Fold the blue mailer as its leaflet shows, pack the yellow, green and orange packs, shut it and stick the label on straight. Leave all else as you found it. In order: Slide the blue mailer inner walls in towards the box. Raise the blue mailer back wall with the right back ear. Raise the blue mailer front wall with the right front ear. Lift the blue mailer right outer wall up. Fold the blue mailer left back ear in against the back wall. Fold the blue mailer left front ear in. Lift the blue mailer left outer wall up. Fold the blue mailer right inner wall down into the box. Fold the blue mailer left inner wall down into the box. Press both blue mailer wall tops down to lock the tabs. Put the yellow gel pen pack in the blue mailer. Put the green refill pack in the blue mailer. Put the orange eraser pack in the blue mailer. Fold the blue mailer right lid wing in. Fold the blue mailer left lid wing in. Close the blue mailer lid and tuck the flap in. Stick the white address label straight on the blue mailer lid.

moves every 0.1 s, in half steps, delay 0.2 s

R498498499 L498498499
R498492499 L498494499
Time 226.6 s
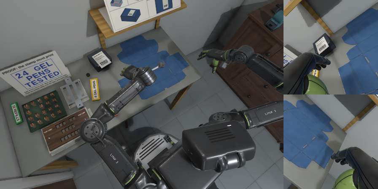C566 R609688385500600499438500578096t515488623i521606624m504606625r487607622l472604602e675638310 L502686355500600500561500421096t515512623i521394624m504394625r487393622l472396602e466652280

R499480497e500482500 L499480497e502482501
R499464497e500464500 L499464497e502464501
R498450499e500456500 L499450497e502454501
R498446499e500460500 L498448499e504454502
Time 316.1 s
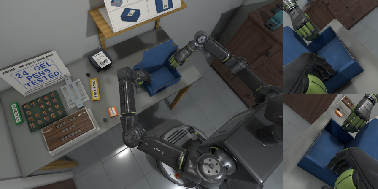C566 R573712397497600501415498448039t515519625i521574625m504572624r488575622l472577610e657687382 L517712362501600504415503447038t515481624i521426625m504429624r487425622l472423610e505676279

R498516499 L504522502m499488506
R495504496m500508505 L506510502m499487506
R491494492m500510505 L511498505m499485506
R487474490499502497500m500503500 L517490507495498502500t500506500i500493500m499478504r500494500l501493500
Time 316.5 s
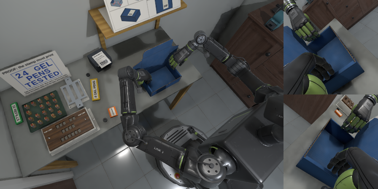C566 R572712396498600501414499448038t515519625i521574626m505571625r488575622l472577610e656687382 L518712362501600503415502447037t515481624i521426625m504431624r487425622l472423610e505676280

R500458485500514500500m500497498 L514480502497486501500t500515500i500484500m500479499r500486500l501488500
R521448483502530501500m500496497 L505466493500472500500i500486500m501492497r500486500
R547442483502546501500 L499458487500454500500m501500497
R567444487500558500500 L496454485500442500500m500504498r500497500l500497499
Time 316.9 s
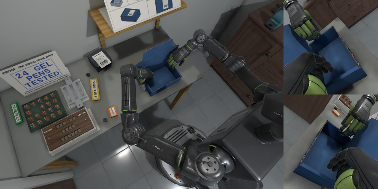C566 R572707394500600500411500454041t515519625i521574626m504576627r488575622l472577610e655686383 L520710364500600500419500441065t515491624i521415626m503407628r487415622l472413610e505675281

R587460496498564499500 L486460481500438500500e475484448
R600476502498566499500 L476470474498438499500m500501500
R605484504500566500500 L467478470498438499500
R607484505500566500500 L462482468500438500500
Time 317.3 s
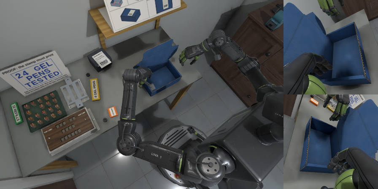C566 R587697393500600500400500496040t515519625i521574626m504574626r488575622l472577610e672684383 L517701360500600500450500413071t515496624i521411625m504410625r487410622l473410609e501673270

R606484507500566500500 L460484467500436500500
R600486506500562500500 L462484466500434500500
R581488505500550500500 L462484466500434500500
R557490503498536499500 L460486467498436499500
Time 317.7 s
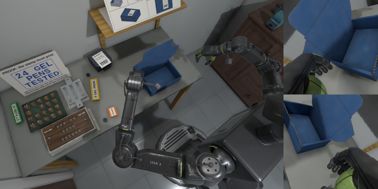C566 R607694394500600500408500539040t515519625i521574626m504574626r488575622l472577610e697679376 L510698354500600500489500401071t515496624i521411625m504411625r487410622l473410609e497671259

R528494501498518499500 L459484469499436497500
L463484471500440500500
L470488474500452500500
R501498498 L478490480500466500500
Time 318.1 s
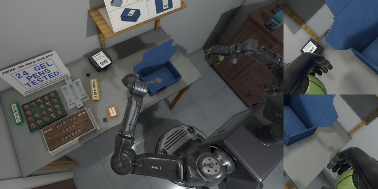C566 R620693395500600500422500563040t515519625i521574626m504574626r488575622l472577610e710671370 L501694347500600500542500409071t515496624i521411625m504411625r487410622l473410609e496669253

hold
L497496497499496502500
hold
hold
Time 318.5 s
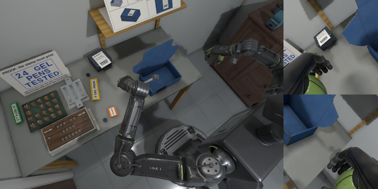C566 R620693395500600500422501562040t515519625i521574626m504574626r488575622l472577610e710671370 L497693344500600501560501420071t515496624i521411625m504411625r487410622l473410609e495668252

hold
hold
R500498496 L502498496
L502498494
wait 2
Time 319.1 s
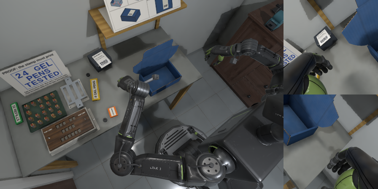C566 R620693395500600499422501562040t515519625i521574626m504574626r488575622l472577610e710671370 L497693343499600500560501420071t515496624i521411625m504411625r487410622l473410609e495668253

hold
B504503501
B514512502
B525522504
B531527505
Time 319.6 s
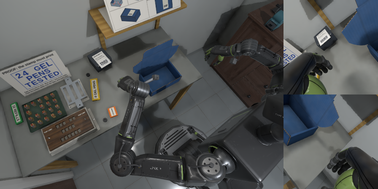C566 R620693395500600500422500562040t515519625i521574626m504574626r488575622l472577610e709671371 L497692343499600500560501420071t515496624i521411625m504411625r487410622l473410609e495668252

B529525505
B521518503
L512490498500500500500
hold
